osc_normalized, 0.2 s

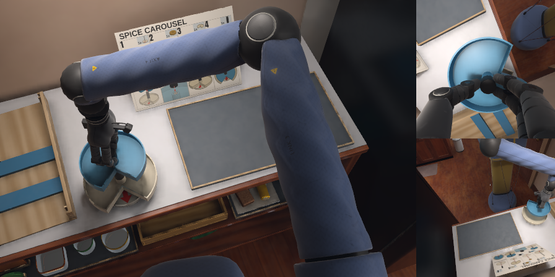R 732 187 220, 0 1 -100, -95 32 0, 23, tips 0 -21 176, 15 25 178, -15 25 178. Base. Camera 74 -7 1339, 50 -7 -86, -15 -99 0

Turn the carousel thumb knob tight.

[-0.008, -0.010, 0.001, -0.009, 0.002, -0.522, 0.88, 0.000, 0.000, 0.000, 0.000, 0.000, 0.000, 0.000, 0.000, 0.000, 0.000, 0.000, 0.000]
